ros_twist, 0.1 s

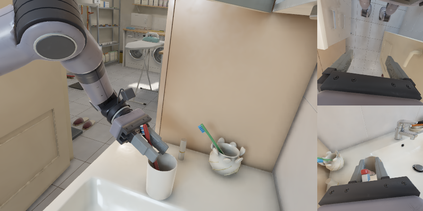R 315 -628 117, -25 -89 -38, -96 27 -1, 30. L 340 -35 339, 0 0 -100, 0 100 0, 94. Camera -85 -742 427, 87 27 -41, 34 -94 10

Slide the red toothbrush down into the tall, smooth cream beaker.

right_twist: {linear: {x: 0.000, y: 0.000, z: 0.000}, angular: {x: 0.00, y: 0.00, z: 0.00}}
right_gripper: {position: 0.030}
left_twist: {linear: {x: 0.000, y: 0.000, z: 0.000}, angular: {x: 0.00, y: 0.00, z: 0.00}}
left_gripper: {position: 0.094}
